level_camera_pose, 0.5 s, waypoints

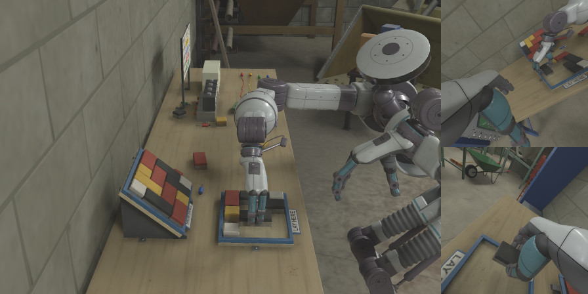R 111 824 1268, 0 100 1, -6 1 -100, 43, tips 21 26 153, 30 88 154, 6 89 155. L 362 624 1062, 0 100 0, 100 0 1, 119, tips 21 14 152, 30 -130 154, 6 -130 154. Base. Camera 914, 0 43 90, 100 0 0
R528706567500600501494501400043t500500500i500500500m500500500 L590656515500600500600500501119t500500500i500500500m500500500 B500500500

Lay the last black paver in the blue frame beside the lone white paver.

R528706565499600500496500400028t501521495i500486497m500492498 L591656516500600500600500501119
